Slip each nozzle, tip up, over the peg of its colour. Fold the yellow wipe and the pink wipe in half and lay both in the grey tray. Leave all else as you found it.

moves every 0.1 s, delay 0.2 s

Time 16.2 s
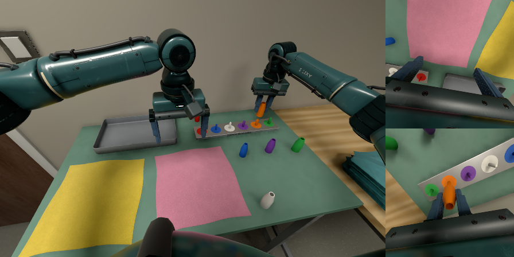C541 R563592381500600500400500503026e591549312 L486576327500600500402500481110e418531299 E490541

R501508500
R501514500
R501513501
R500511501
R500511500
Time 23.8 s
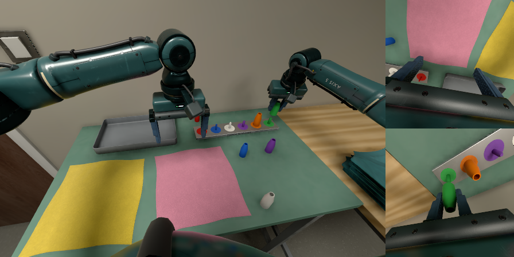C541 R578593385504597525401501512027e604550302 L486576327500600500402500481110e418531299 E490541

R499514499
R500510500
R500510500
R500513500
R500516500
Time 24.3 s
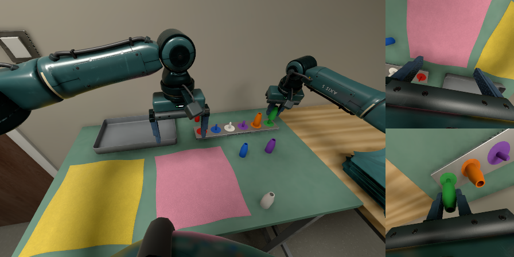C541 R578599385503597525401500512027e604552301 L486576327500600500402500480110e418531299 E490541

R500516500
R500511500
R500504500
hold
hold
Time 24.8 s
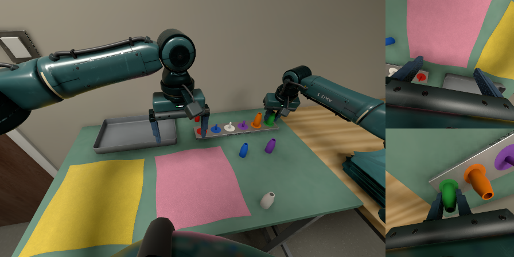C541 R578605385504597526401501512027e604554301 L486576327500600500402500480110e418531299 E490541

R500501500500500501517
hold
R500500500500500500500
hold
R500491500
R500476500
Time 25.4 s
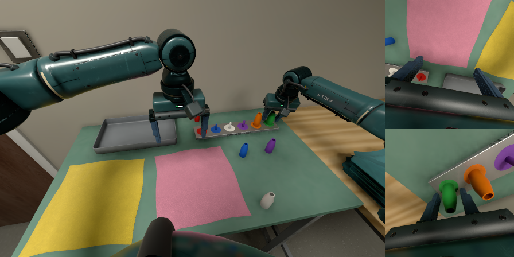C541 R578606385503597526401500512044e604554301 L486576327500600500402500480110e418531299 E490541

R497466491
R492467477500499500500
R488476464500498500500
R485491455
R483501450499498500500
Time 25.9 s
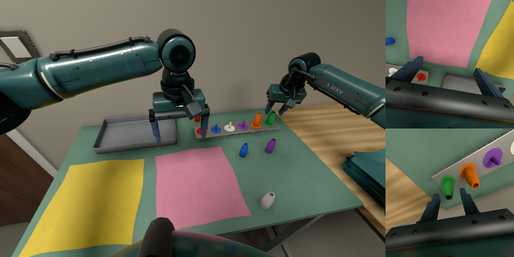C541 R576592378503596526401500511044e609549296 L486576327500600500402500481110e418531299 E490541

R482505448499498501500
R484504453
R487504462499499501500
R491503477
R496502490499499500500
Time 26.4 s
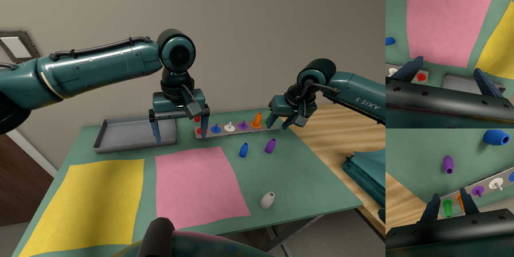C541 R567592353502596526400500508044e618548283 L486576327500600500402500480110e418531299 E490541

hold
hold
R499511500
R498521500
R499528500
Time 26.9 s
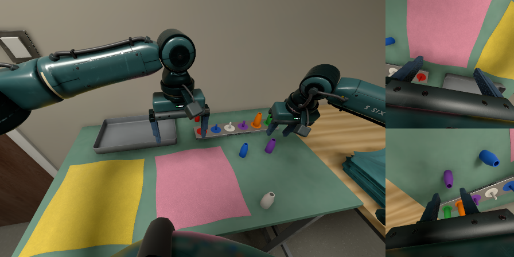C541 R566593349502597526400500507044e619548282 L486576327500600500402500480110e418531299 E490541

R500530500
R500526500
R500519500
R500510500
hold
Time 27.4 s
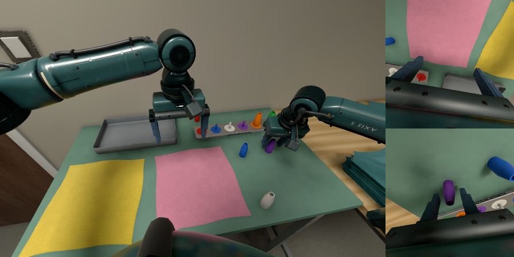C541 R565607348501597525400500507044e619551282 L486576327500600500402500480110e418531299 E490541

hold
R500500500500501500475
hold
hold
hold
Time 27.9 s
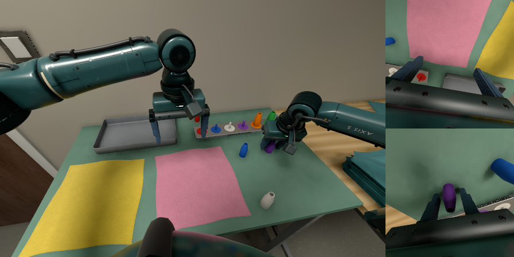C541 R565609348502597525400500508034e619551282 L486576327500600500402500480110e418531299 E490541

hold
hold
R500497500
R500485501
R499472503501499500500e500491502
R493467513500498500500e494492513
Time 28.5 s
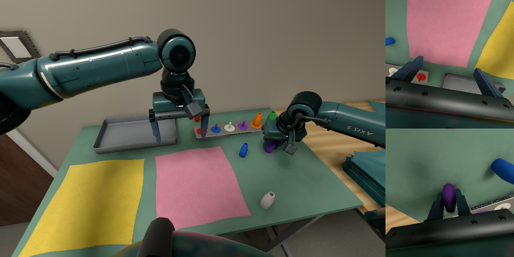C541 R565608348502597525400500508025e619551282 L486576327500600500402500480110e418531299 E490541

R486469525500497500500e485500525
R480479536500496500500e477504534
R477489542500495500500
R476493544501495499500
R477495542501495499500
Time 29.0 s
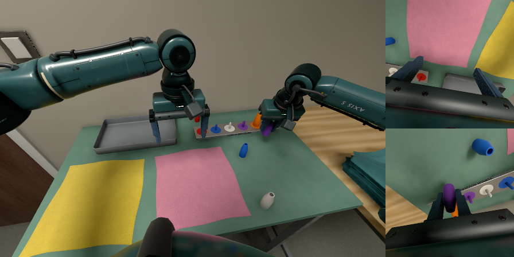C541 R559593361500597525400499502025e609550296 L486576327500600500402500480110e418531299 E490541

R481499535501496500500
R487504524501497500500
R494504512
R499501504
hold
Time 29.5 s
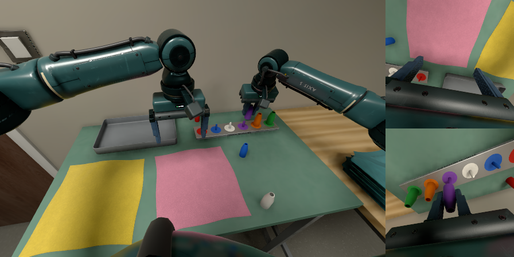C541 R548593379499597526400500495025e597551308 L486576327500600500402500480110e418531299 E490541

hold
R500507501
R500514502
R499515501
R499511500
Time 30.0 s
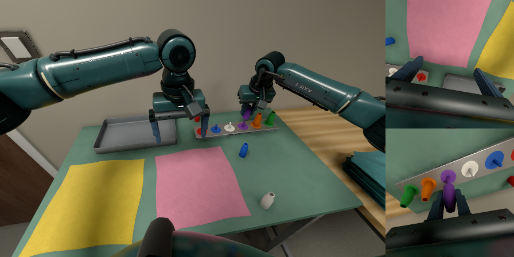C541 R549596380499596526400500495025e596552308 L486576327500600500402500481110e418531299 E490541

R500511500
R500513500
R501517500
R501517500
R500511500
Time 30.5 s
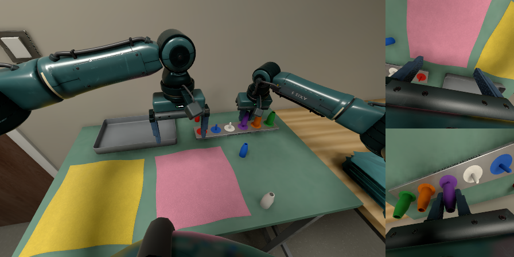C541 R548603380499597526400500495025e596555307 L486576327500600500402500480110e418531299 E490541

hold
hold
R500501500500500500519
hold
hold
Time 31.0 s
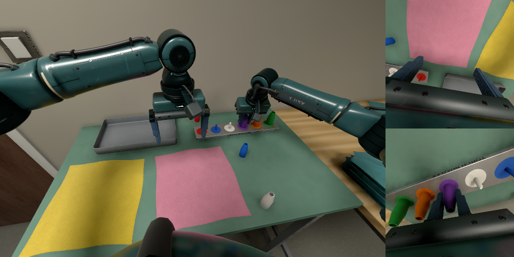C541 R548606380499597526400500495030e596556307 L486576327500600500402500480110e418531299 E490541

hold
hold
hold
R500491500
R500475500
R500465490498500500500
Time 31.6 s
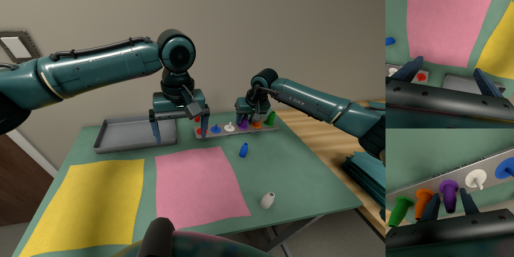C541 R548604380499596526400500495044e596556307 L486576327500600500402500480110e418531299 E490541

R499467472495499500500
R498477456492499500500
R498491446490499499500
R498500442489498499500
R498503440488498499500
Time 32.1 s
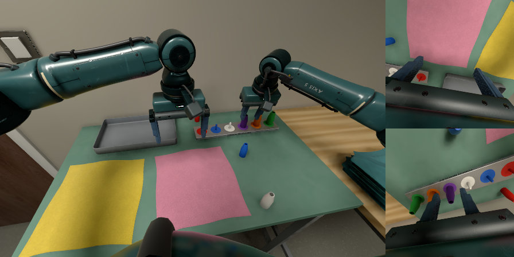C541 R548591363499599516400500494044e602550303 L486576327500600500402500481110e418531299 E490541

R498504440488499499500
R498503440488499499500
R498503440488499499500
R498503440488499500500
R497503440489498500500
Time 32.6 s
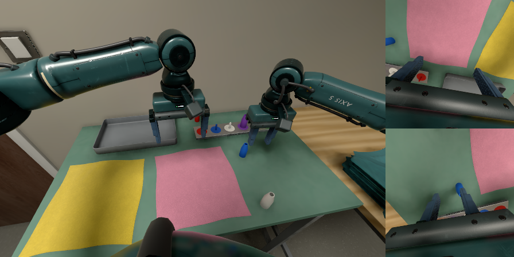C541 R547592330501600496400501491044e610550295 L486576327500600500402500480110e418531299 E490541

R497502441489498499500
R498502447489499499500e508496490
R499502456491499500500
R499501471494500500500
R499500488
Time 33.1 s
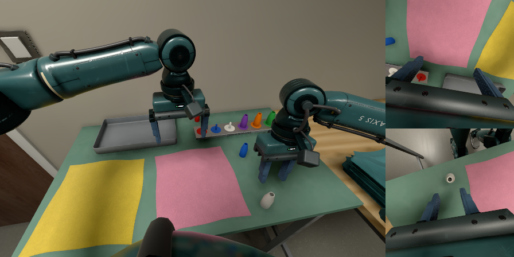C541 R546593301502598479401500488044e615549288 L486576327500600500402500480110e418531299 E490541

hold
hold
R499511500499499500500
R498522501
R499528501
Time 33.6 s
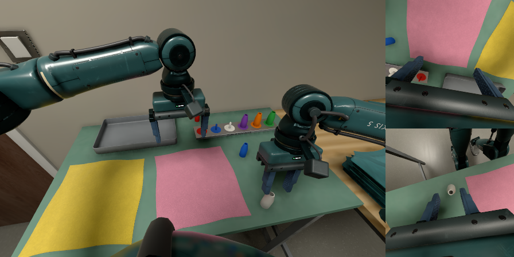C541 R546594298503597476401500488044e615549288 L486575327500600500402500480110e418531299 E490541

R500529501
R500526500
R499519500
R500510500
hold
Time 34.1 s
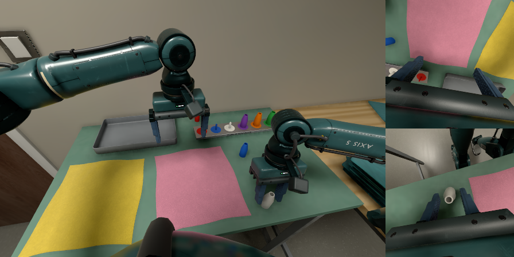C541 R546609298503597475401500487044e615554287 L486576327500600500402500481110e418531299 E490541

hold
hold
R500499500500500500474
hold
R500500500
hold
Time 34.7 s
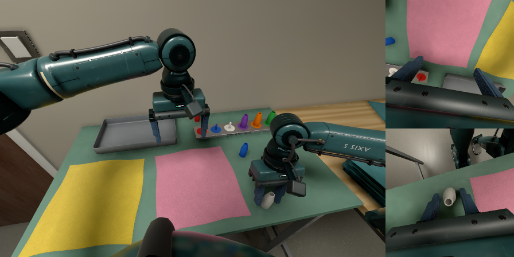C541 R546609298503597475401500487034e615554287 L486576327500600500402500480110e418531299 E490541

hold
hold
R500492500
R500477500
R499463504
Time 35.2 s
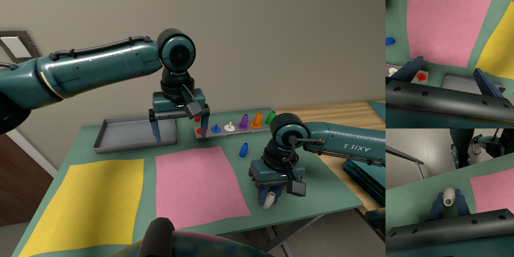C541 R546608298503597475401500487023e615554287 L486576327500600500402500480110e418531299 E490541

R498455511
R496461525
R494476539e485495522
R493489549e480497525
R493496553501499500500e480492524
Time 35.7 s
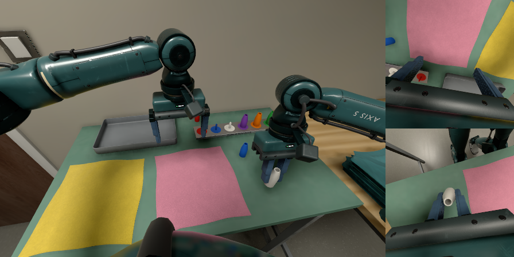C541 R544589309503597475401499487023e611549294 L486576327500600500402500480110e418531299 E490541

R492500553501499500500e478487524
R492501554e477488523
R492501554e474488523
R492501554e472490522
R492501555502499500500e467493523
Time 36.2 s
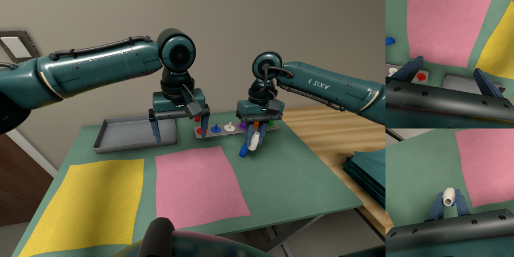C541 R540588338503597475401500487023e598544307 L486576327500600500402500480110e418531299 E490541

R493502554
R493502553
R493503552
R494507545
R496515531
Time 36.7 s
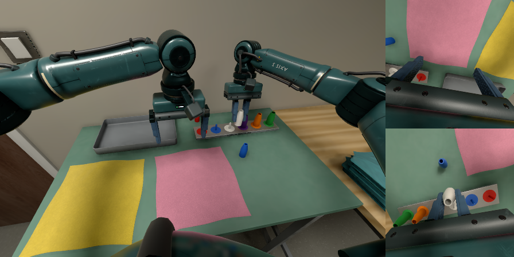C541 R535588366503597475401499486023e577542319 L486576327499600500402499480110e418531299 E490541

R498516517
R500510507
hold
R500501500500499500500
hold
